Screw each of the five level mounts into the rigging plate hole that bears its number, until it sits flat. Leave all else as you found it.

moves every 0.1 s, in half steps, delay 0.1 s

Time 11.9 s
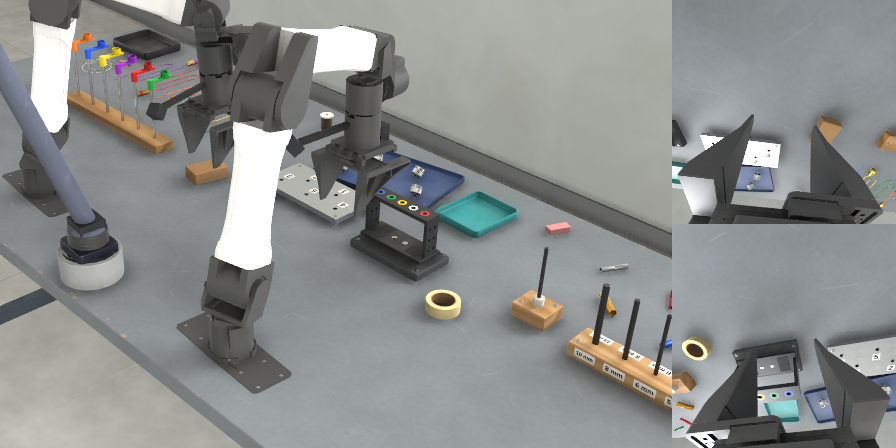C531 R506699596498600501435498576075 L447698636500600498437502578075

hold
R504488508506498494500 L493496510499502497500
R510470521517498489463 L481488525499506490500
R519460547527492482500 L443476553501510488500
R532454582537484474500 L397458585502512489500
R547452628546476463500 L365444605503514488500
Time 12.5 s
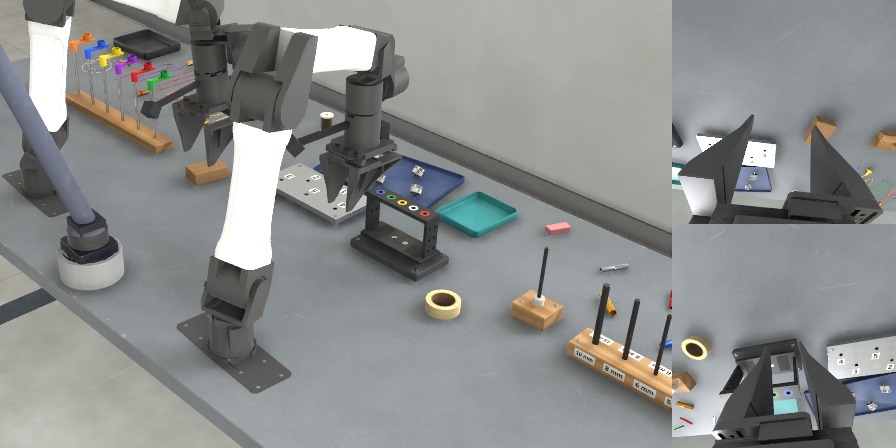C531 R507698597499600503434497575038 L443698640501600498438502578075

R561458671552466458500 L346440611506516487500
R569468700553462456500 L332446607507520490500
R570484715549460456500 L328452602507522490500
R568496719546462456500 L337450596509520489500
R563496715546462456500 L353442590513516487500
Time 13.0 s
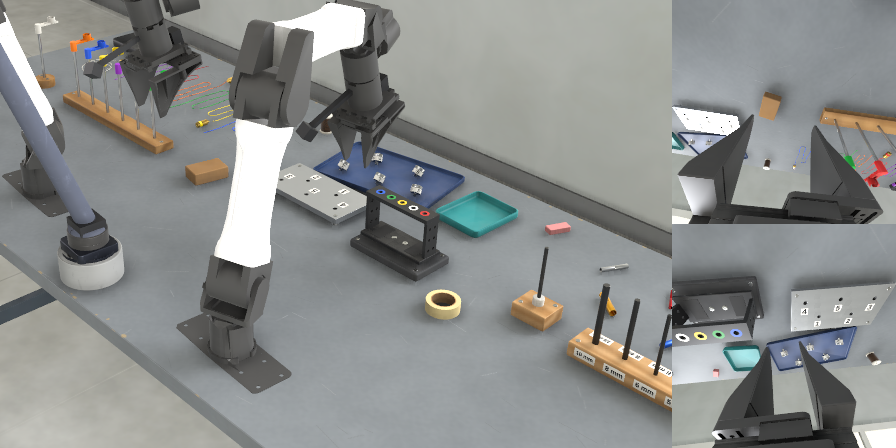C531 R514691625516593533421492561038 L419687662516599505437506578075

R556488715548460457500 L379448573514512490500
R550480721551458460500 L408462551509506494500
R545482720550460461500 L445472528505506496500
R541490713546460463500 L473480511
R531514687537466470500
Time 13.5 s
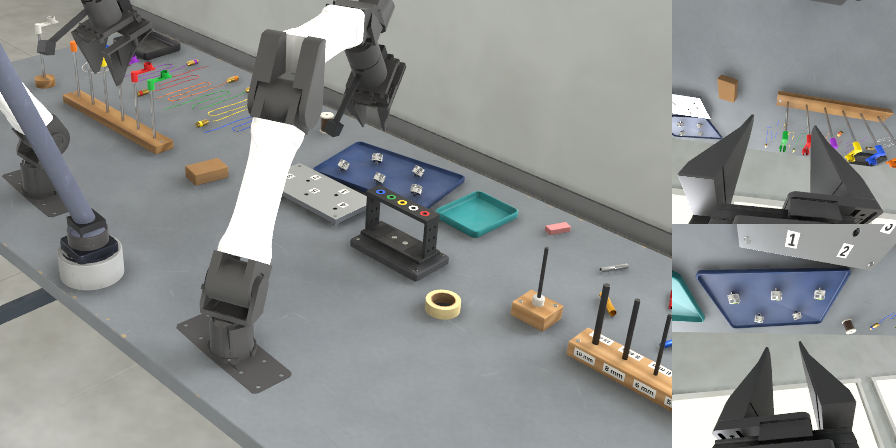C531 R523689661524576560409497541038 L401680676521597515434503575075

R522546654524472478500
R512588604507480490500
R502624559490486501500
R495634526481490507500
R489620502477492509500
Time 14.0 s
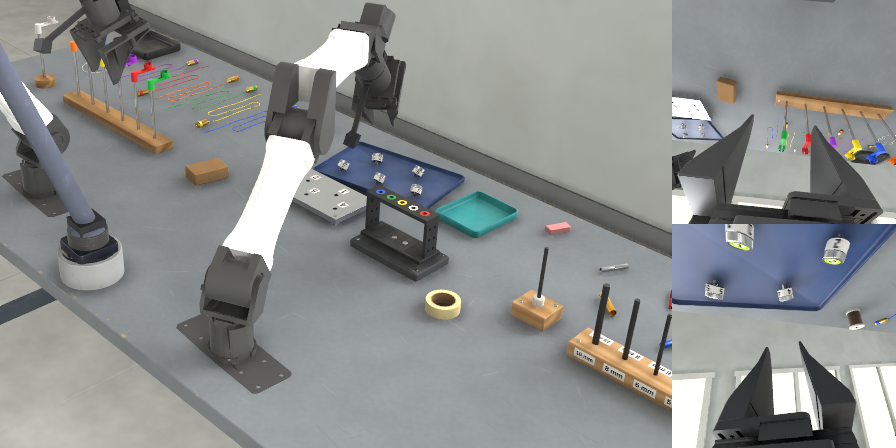C531 R528698684525566571405503530038 L400680676521597514436503577075

R486584493
R487544494489494505500
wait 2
R489512509502496504500
R485522512504498508500
R483534511505498511500
R482542509
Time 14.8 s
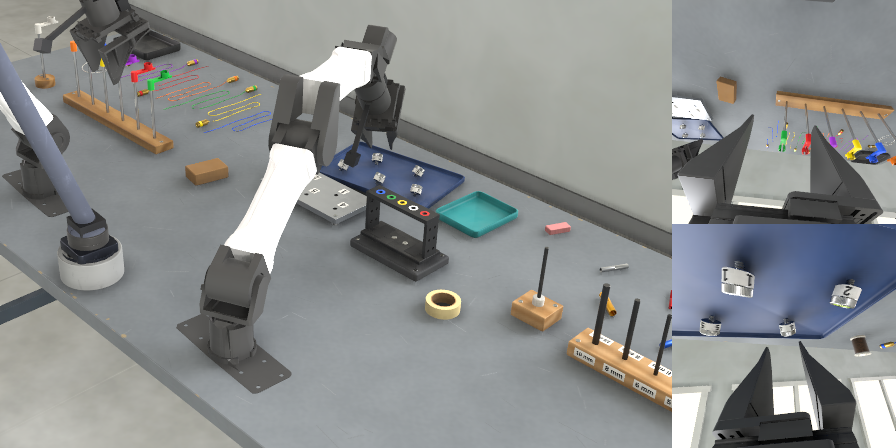C531 R527711683522573565404502530038 L400680676521597514436503577075

R482538505503498509500
R486518510507498507500
R489504512508498506500
R488508504
hold
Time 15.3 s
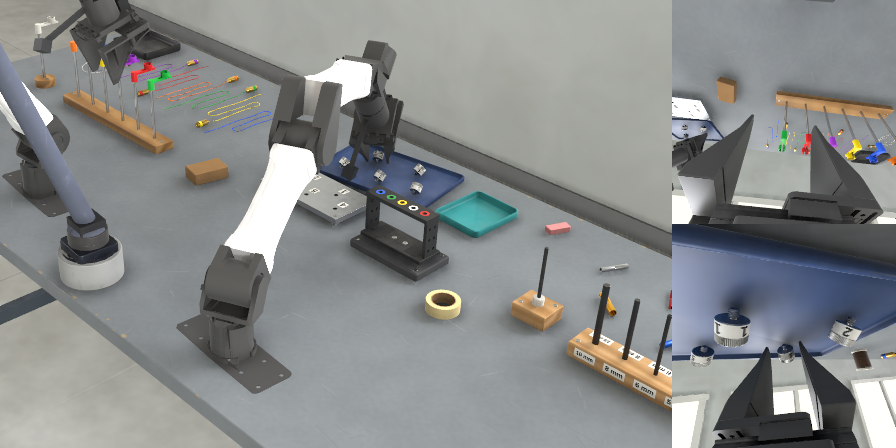C531 R526718683519574565404499529038 L400680676521597514436503577075

hold
hold
hold
R484508494498498506479
hold
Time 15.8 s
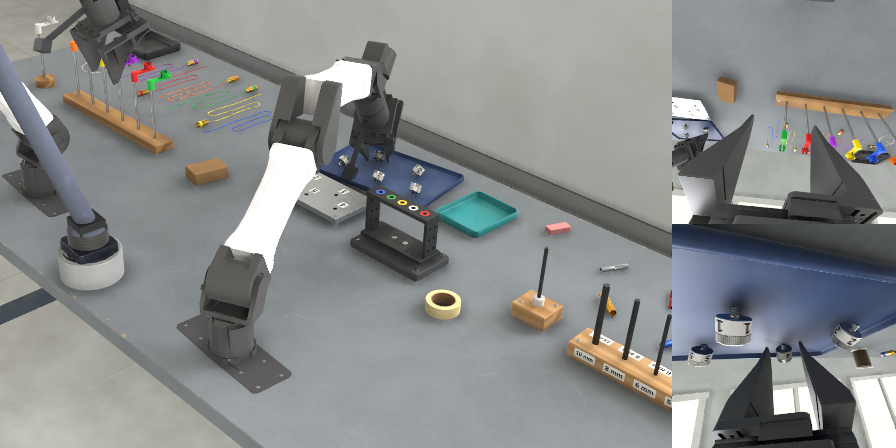C531 R526718684519573566404499529038 L400680676521597514436503577075

hold
R488508492497500505495
hold
hold
R490490493499500504500
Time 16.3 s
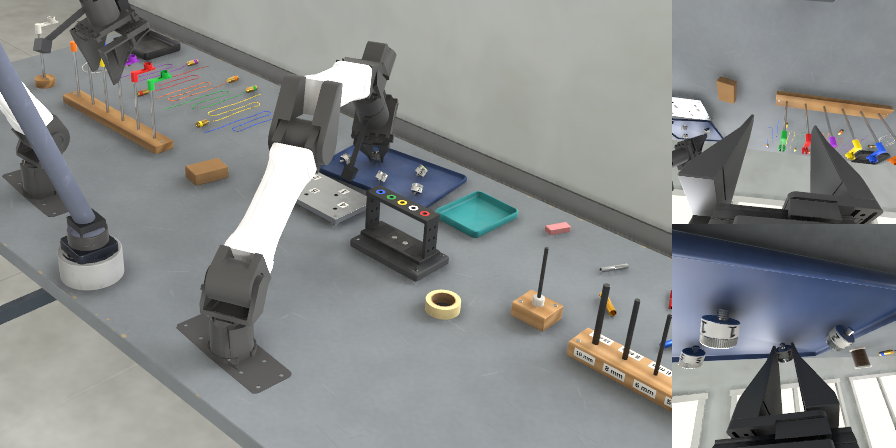C531 R525718684518573566404498529019 L400680676521597514436503577075

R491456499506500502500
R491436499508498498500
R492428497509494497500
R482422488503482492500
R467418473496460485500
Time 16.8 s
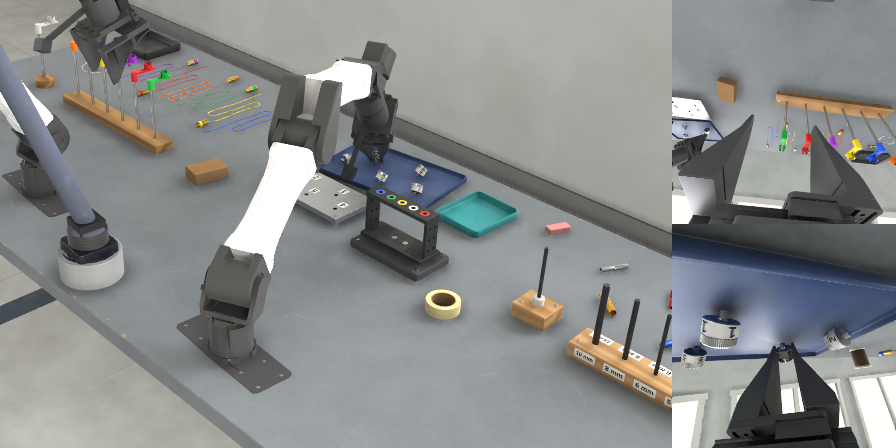C531 R525718684518573566404498529019 L400680676521597514436503577075

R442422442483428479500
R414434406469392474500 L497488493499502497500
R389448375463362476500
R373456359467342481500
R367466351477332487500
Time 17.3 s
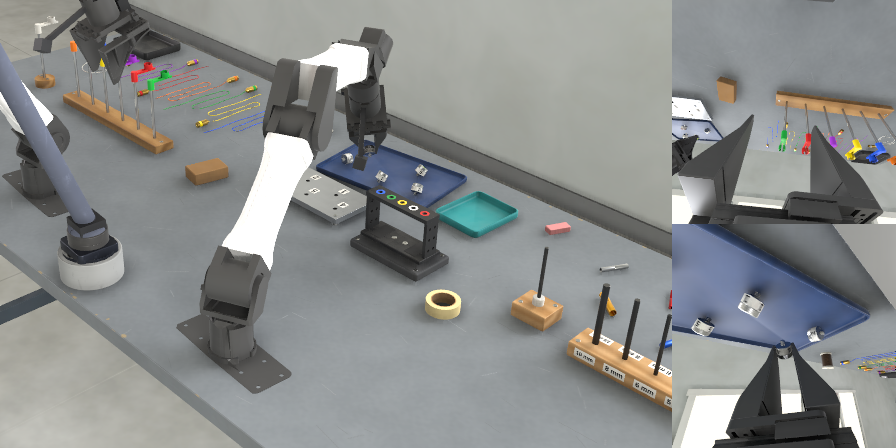C531 R519710675504578562401510494020 L400680676521597514436503577075

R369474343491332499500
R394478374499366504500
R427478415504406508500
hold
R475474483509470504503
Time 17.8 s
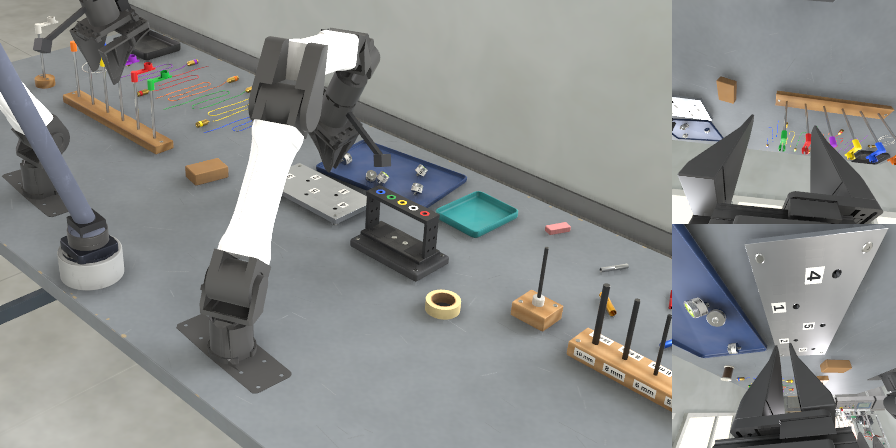C531 R501709651465585538436508423014 L400680676521597514436503577075

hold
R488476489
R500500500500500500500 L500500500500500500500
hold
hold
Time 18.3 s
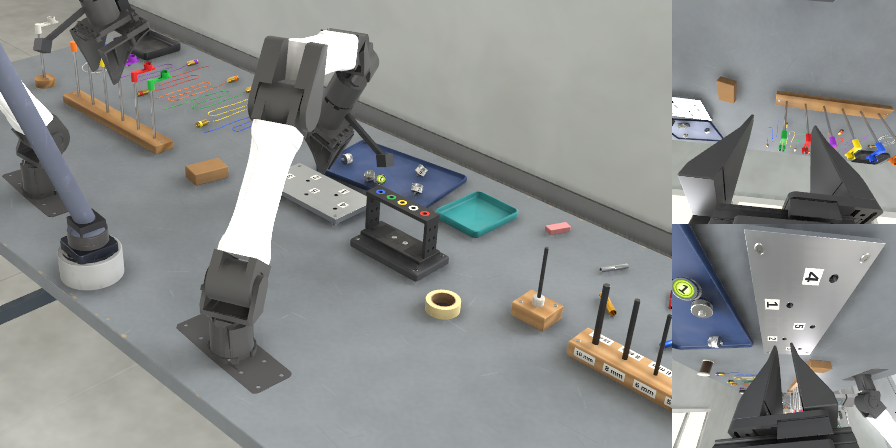C531 R500709650460584536445509417017 L400680676521597514436503577075

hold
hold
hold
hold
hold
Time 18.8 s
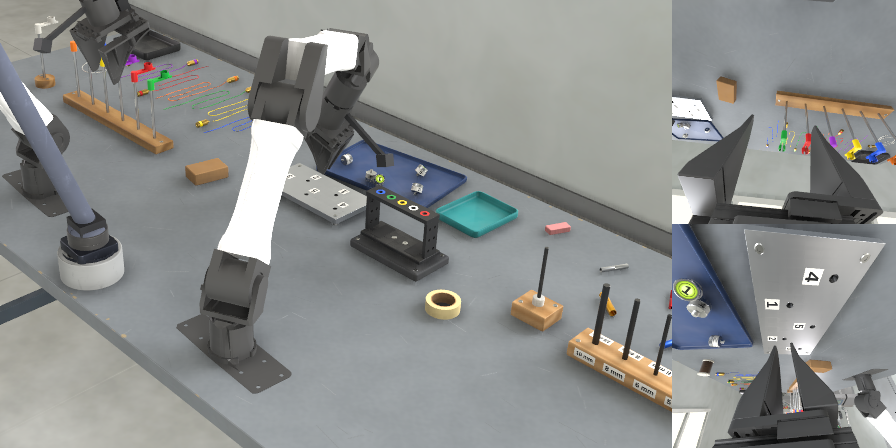C531 R499709650460584536445509417017 L400680676521597514436503577075

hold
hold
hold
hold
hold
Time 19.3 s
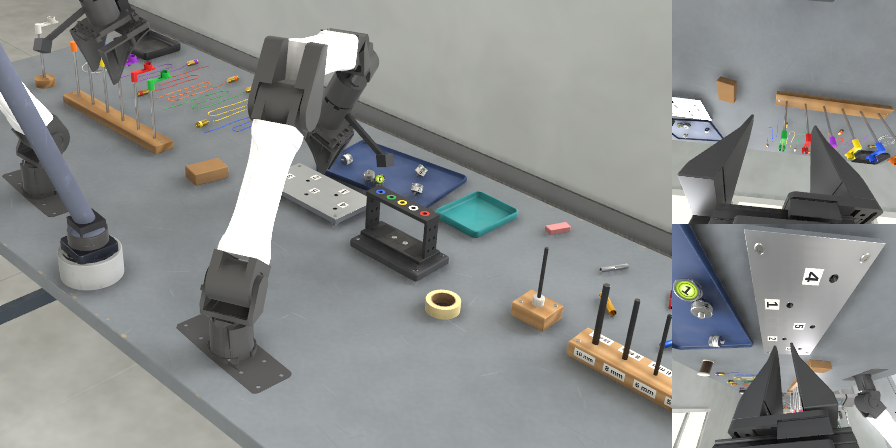C531 R499709650460584536445509417017 L400680676521597514436503577075

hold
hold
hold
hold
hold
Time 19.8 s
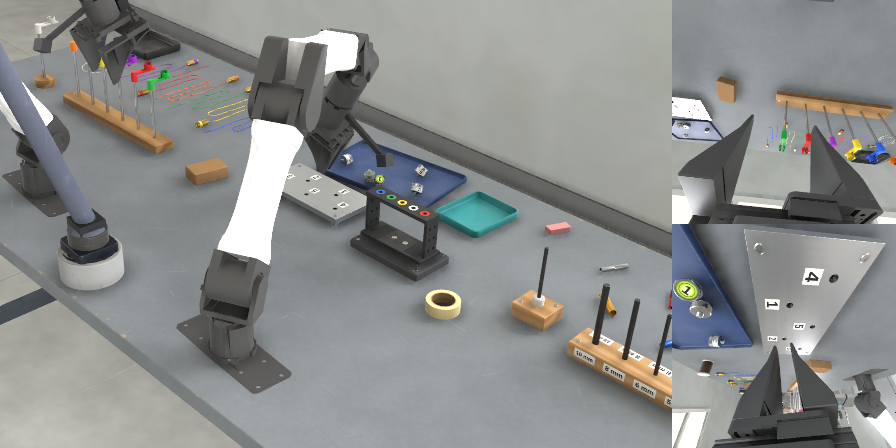C531 R499709650460584536445509417017 L400680676521597514436503577075

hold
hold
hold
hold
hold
